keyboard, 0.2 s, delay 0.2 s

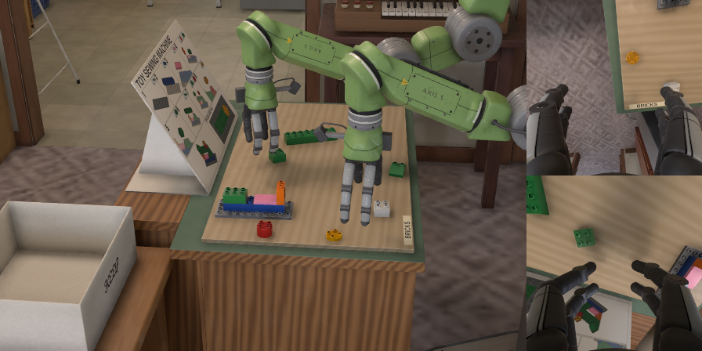R -23 800 1632, 0 100 0, 25 0 -97, 50, tips 18 -33 146, 18 33 147, -18 33 146, -18 -33 146. L 166 756 1302, 0 100 0, 26 0 96, 126, tips 18 74 147, 18 -74 147, -18 -74 147, -18 74 147. Base. Camera 891, -1 48 88, 100 2 0

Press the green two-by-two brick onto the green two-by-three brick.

R> d5 f7 w16 q1
